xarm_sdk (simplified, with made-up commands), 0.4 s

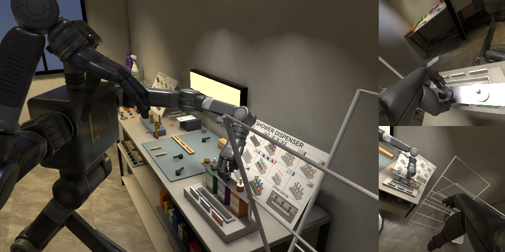R 323 -344 548, 0 0 -100, 89 45 0, 96, tips 15 -12 123, 21 106 124, 4 106 125, -13 107 122, -28 104 102. L 520 92 167, 1 1 -100, 38 92 1, 41, tips 15 -19 125, 24 -74 125, 6 -75 125, -10 -40 64, -22 -40 58. Base. Camera 596 -845 736, -21 90 -37, 98 22 -2
right.set_servo_cartesian([322.8, -344.1, 547.8, -180.0, -0.1, 116.6])
right.set_gripper_position(850)
right.move_thumb(15.0, -12.1, 123.1)
right.move_index(21.1, 105.7, 124.2)
right.move_middle(4.0, 106.3, 125.3)
right.move_ring(-12.5, 106.7, 121.6)
right.move_little(-28.1, 104.4, 102.2)
left.set_servo_cartesian([520.4, 92.5, 166.9, 179.3, 0.1, 157.4])
left.set_gripper_position(362)
left.move_thumb(15.0, -18.5, 124.6)
left.move_index(24.0, -74.4, 125.2)
left.move_middle(6.3, -74.5, 125.4)
left.move_ring(-9.9, -40.3, 64.2)
left.move_little(-21.7, -39.7, 58.1)
base.move(0.0, 0.0, 0.0)

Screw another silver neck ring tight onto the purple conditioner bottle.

right.set_servo_cartesian([322.5, -343.2, 548.1, -180.0, -0.1, 116.6])
right.move_thumb(14.9, -12.0, 123.1)
left.set_servo_cartesian([519.0, 93.7, 167.1, 179.9, 0.2, 201.4])
left.set_gripper_position(360)
left.move_thumb(15.6, -18.2, 124.6)
left.move_index(23.9, -74.1, 125.2)
left.move_middle(6.3, -74.5, 125.3)
left.move_ring(-9.9, -40.3, 65.5)
left.move_little(-20.7, -38.6, 59.9)
